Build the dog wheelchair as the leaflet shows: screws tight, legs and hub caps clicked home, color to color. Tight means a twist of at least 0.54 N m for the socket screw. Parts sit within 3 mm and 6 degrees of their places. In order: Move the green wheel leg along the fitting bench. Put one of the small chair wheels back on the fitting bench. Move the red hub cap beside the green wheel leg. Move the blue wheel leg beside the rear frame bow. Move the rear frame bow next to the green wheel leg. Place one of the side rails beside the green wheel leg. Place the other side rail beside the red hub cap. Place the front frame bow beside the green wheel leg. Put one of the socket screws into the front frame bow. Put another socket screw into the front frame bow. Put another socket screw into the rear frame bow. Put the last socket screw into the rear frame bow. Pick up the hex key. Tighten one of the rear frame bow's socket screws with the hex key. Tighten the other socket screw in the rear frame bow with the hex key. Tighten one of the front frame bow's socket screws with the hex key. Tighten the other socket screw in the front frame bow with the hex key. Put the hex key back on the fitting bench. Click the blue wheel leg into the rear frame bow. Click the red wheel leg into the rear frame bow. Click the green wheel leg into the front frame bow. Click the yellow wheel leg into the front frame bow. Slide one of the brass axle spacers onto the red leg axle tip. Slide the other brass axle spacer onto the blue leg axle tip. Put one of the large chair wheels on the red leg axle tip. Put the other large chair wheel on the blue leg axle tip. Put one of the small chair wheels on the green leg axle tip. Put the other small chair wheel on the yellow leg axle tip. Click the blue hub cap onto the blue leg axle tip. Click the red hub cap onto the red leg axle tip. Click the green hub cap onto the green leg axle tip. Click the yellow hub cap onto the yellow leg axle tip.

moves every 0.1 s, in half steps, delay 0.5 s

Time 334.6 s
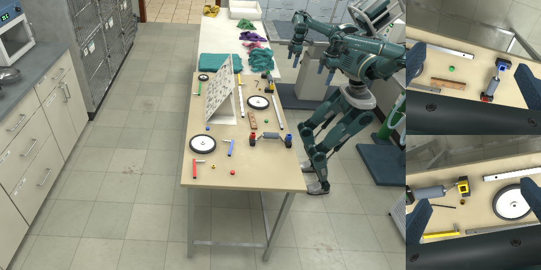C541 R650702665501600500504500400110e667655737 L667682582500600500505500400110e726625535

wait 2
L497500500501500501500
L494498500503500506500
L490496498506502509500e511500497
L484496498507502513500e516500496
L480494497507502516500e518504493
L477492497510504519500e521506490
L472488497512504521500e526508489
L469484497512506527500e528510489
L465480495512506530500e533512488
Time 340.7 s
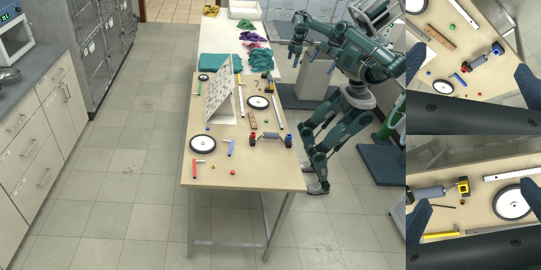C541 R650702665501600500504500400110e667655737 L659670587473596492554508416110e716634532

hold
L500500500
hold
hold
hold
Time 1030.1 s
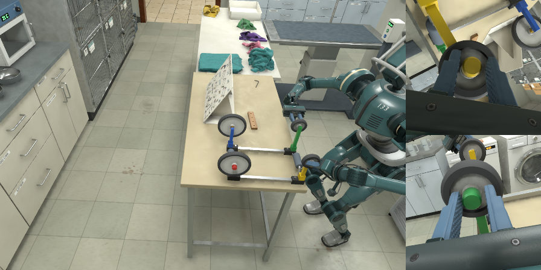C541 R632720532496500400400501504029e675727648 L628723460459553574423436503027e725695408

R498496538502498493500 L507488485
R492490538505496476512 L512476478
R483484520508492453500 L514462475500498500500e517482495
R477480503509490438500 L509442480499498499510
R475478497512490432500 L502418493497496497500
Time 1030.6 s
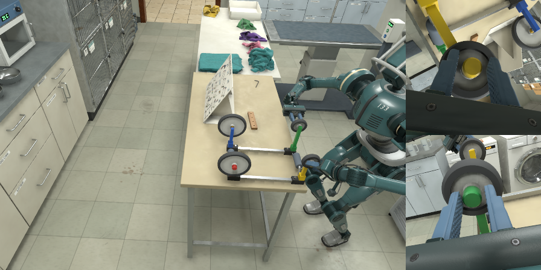C541 R632720534496501400400502504029e677727650 L628722460459554574423436503038e725695408

R473476498517492431506 L497402503497496497509
R472476500519494431500 L496394504499496496500
R473476498524496432504 L493402507497492494507
R475478500525498434500 L489420511493486490500
R473478501529502435503 L483446517489476483503
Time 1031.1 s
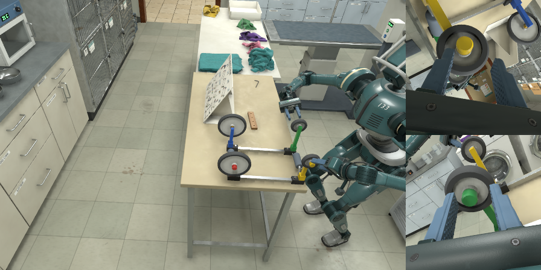C541 R627716539505508400410544499041e672718651 L630709455458555572422437502048e727691407

R473478498532506435500 L477478522486466474500e471450519
R473478498535508438504e465450473 L474500525485458467503
R473478501536512440500 L473506526486456466500
R472478502539516443504 L474506528488456464500
R472480500542520445500 L477506528492456463500
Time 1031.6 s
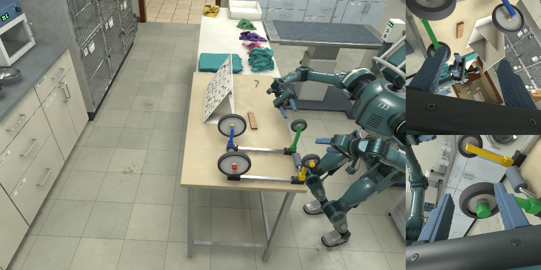C541 R620710539517522404453588512054e662708645 L628686458455562564417444496066e721681410

R472480500542526448503 L477504528495456463500
R472480502543530450500 L477504531498456463500
R472480502543534453503 L478504532499458465500
R470480501542538457500 L481504529502462467500
R470482501540542461500 L486502522503470475500
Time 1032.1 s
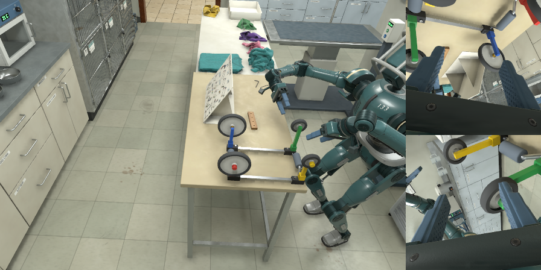C541 R612704539524543413508589546062e653694636 L621687465458583538411470466069e709667418

R472482502540546464500 L490500515503480483500
R472480502540550467500 L493500510502488490500
R472480502537554469500
R470480501536558474503
R472482502531558478500 L500500500500500500500
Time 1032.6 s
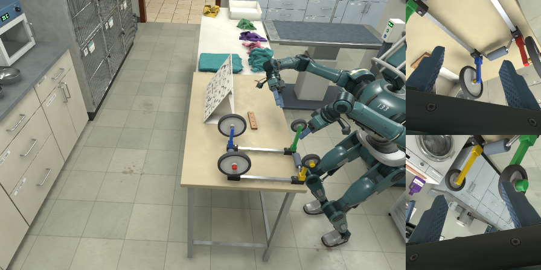C541 R604699540521565427558552563068e649680626 L615687472474593525424497435069e696659432

R470480504529562481500 L500500500
R470482504526564483500
R472480502523564486500
R475482502520560489500
R479486504517552492500
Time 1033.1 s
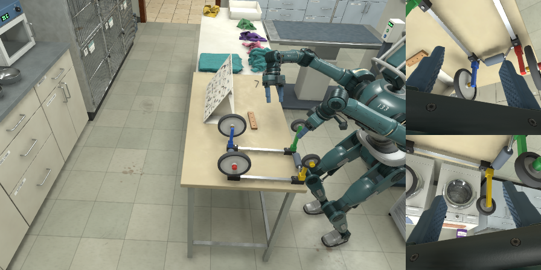C541 R596693540508583445593513534071e649667615 L614687473477594525427500431069e694658435

R486490503511538494500
R491494503509522497500
R496498501504510499500
hold
hold
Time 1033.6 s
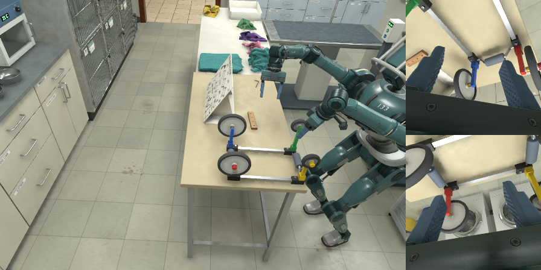C541 R589689541493593463598499480071e651657605 L614687473477594525427500431069e694658435

hold
hold
hold
hold
hold
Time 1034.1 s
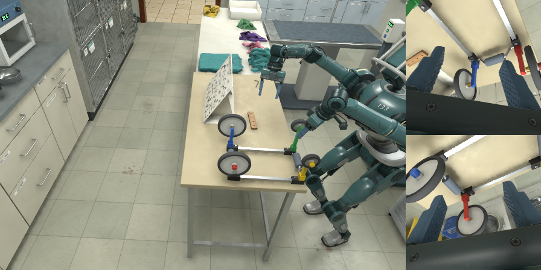C541 R588688542491594467595499470071e651656603 L614687474477594525427500431069e694658435

hold
hold
hold
hold
hold
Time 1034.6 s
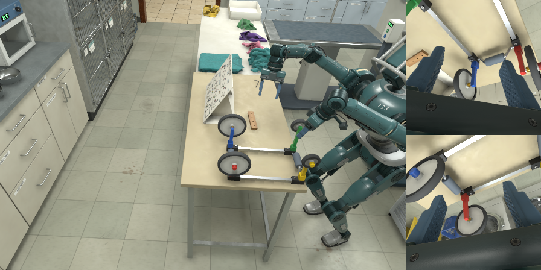C541 R588688542491594467595499470071e651656603 L614687473477594525427500431069e694658435

hold
hold
hold
hold
hold
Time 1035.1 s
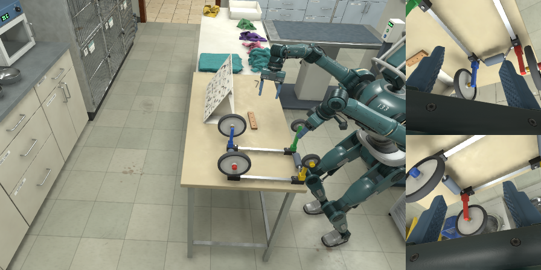C541 R588688542491594467595499470071e651656603 L614687473477594525427500431069e694658435

done
